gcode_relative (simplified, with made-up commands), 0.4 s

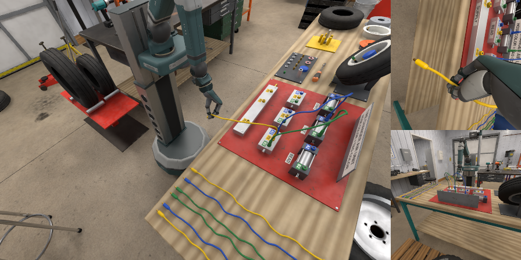R 439 -102 923, 9 -58 -81, 71 61 -36, 0, tips 17 48 122, 24 54 125, 6 42 122. Base. Camera 806 -578 1570, -45 44 -78, 77 63 -8

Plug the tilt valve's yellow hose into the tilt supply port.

G91 G1 X-4.2 Y-1.6 Z-7.6 A0.1 B0.3 C-0.3 S26.0
M100 (thumb) -0.9 -29.9 4.3
M100 (index) 2.3 22.3 2.5
M100 (middle) 1.4 29.8 3.7
